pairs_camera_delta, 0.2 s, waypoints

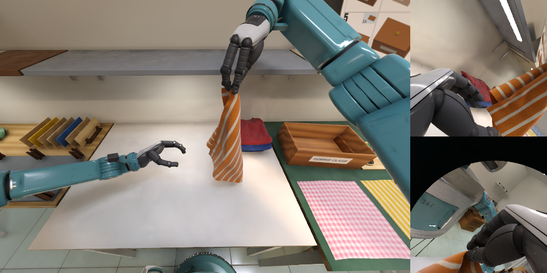R 63 -109 300, -23 86 46, -58 26 -77, 0, tips 13 40 125, 22 50 126, 4 47 123. L -94 70 480, 96 26 -13, -28 69 -67, 47, tips 15 -15 124, 21 -78 126, 4 -78 126. Base. Head 0 46. Camera 1337, 0 -70 -72

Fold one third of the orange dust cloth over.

R: position x=+0 y=+0 z=+0 grip=+1 thumb thumb_x=+7 thumb_y=+34 thumb_z=-17 index index_x=-4 index_y=-23 index_z=-12 middle middle_x=+1 middle_y=-7 middle_z=-4 | L: grip=+1 thumb thumb_x=+0 thumb_y=+1 thumb_z=+0 index index_x=+0 index_y=+0 index_z=+0 middle middle_x=+0 middle_y=+1 middle_z=+0 | base forward=+0 left=+0 turn_left=+0.0 | head pan=+0.0 tilt=-0.2
